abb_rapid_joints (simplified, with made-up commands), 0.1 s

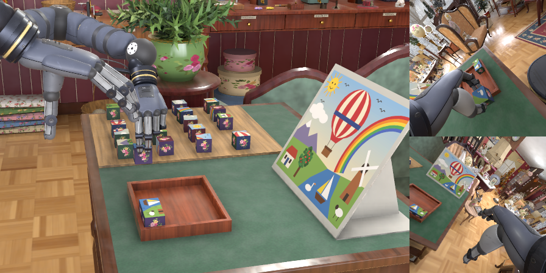R joints 76 60 -38 134 74 -92 47, 443 -195 313, 20 6 -98, 93 32 21, 96, tips 15 -12 123, 21 106 124, 4 106 125, -13 107 122, -28 104 102. L joints 83 79 -92 117 116 -50 -47, 428 250 104, 2 -10 -99, -30 95 -10, 36, tips 15 -20 124, 23 -70 125, 7 -71 125, -10 -40 60, -21 -40 54. Torso joints 596. Camera 670 -951 578, -8 93 -35, 100 9 2
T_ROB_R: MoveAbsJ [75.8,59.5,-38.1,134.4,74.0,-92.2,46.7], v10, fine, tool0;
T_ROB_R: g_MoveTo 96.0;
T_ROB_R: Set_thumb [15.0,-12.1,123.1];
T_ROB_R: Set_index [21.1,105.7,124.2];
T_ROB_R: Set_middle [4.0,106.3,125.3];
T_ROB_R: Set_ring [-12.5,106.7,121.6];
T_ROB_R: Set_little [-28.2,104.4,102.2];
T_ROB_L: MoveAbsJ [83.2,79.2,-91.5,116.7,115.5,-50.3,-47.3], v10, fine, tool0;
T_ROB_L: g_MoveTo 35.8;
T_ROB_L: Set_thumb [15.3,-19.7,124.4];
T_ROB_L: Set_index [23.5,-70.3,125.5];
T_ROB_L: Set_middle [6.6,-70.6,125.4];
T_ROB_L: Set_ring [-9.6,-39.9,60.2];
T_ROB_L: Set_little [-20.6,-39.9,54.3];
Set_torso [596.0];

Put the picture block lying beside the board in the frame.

T_ROB_R: MoveAbsJ [76.0,59.4,-38.1,134.3,74.2,-92.3,46.7], v10, fine, tool0;
T_ROB_R: Set_thumb [14.9,-12.0,123.1];
T_ROB_L: MoveAbsJ [82.8,73.3,-92.9,117.5,114.1,-42.2,-42.6], v300, fine, tool0;
T_ROB_L: g_MoveTo 20.9;
T_ROB_L: Set_thumb [16.0,-30.2,122.8];
T_ROB_L: Set_index [23.6,-64.5,124.3];
T_ROB_L: Set_middle [6.4,-65.9,124.2];
T_ROB_L: Set_ring [-9.7,-40.9,57.7];
T_ROB_L: Set_little [-20.6,-39.8,52.6];
